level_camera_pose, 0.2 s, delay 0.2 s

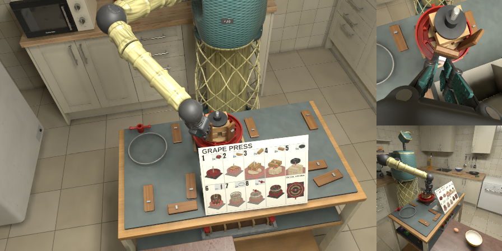R -15 1039 844, 17 93 32, 88 0 -48, 15. Base. Camera 2110, -6 76 65, 100 8 0
R496760461517593532588500452015 B500500500

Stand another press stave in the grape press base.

R498763463518593532588499452007
